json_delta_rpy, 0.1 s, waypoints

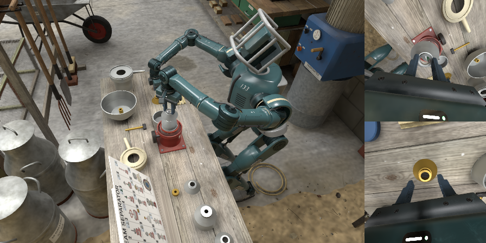R 492 -345 792, 0 0 -100, -11 99 0, 60. L 493 50 1010, 0 -1 -100, 71 -71 1, 32. Base. Camera 654 885 1854, -18 -65 -74, -97 25 1

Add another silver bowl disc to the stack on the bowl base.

{"right": {"position": {"x": -0.9, "y": 0.6, "z": -0.6}, "rotation": {"roll": 0.0, "pitch": -0.1, "yaw": 0.3}}, "left": {"position": {"x": -2.3, "y": -9.7, "z": -1.0}, "grip": 0.20}, "base": {"forward": -0.6, "left": 0.1, "turn_left": 0.0}}
